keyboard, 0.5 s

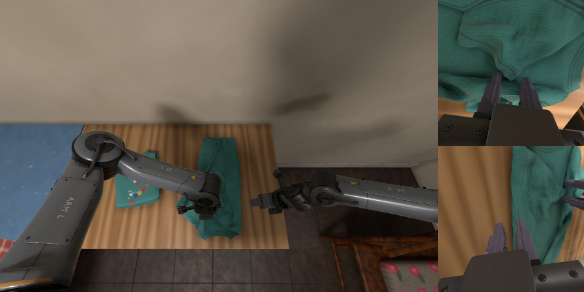R 148 720 72, -47 88 0, -88 -46 -14, 18. L -55 779 55, -7 100 0, 0 0 -100, 30. Base. Head 0 66. Camera 815, 0 91 41, 100 0 0

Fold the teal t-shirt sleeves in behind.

L> a9 r32 w6 q2 l4
